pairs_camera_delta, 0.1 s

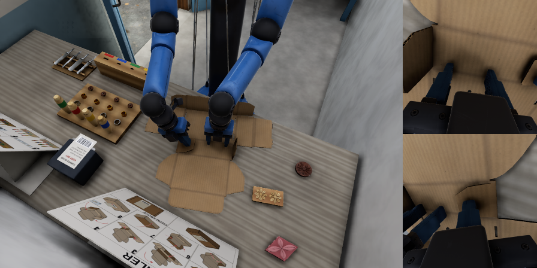R -53 29 852, 41 52 75, -90 9 43, 0. L 61 28 861, 1 51 86, -99 -13 9, 55. Base. Camera 770, -1 -51 -86

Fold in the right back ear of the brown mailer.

R: position x=-5 y=-2 z=-6 rotation rx=+0.4 ry=-0.4 rz=+0.3 | L: position x=+0 y=+4 z=+7 rotation rx=+0.1 ry=+0.0 rz=+0.1 grip=-1 | base forward=+0 left=+0 turn_left=+0.0
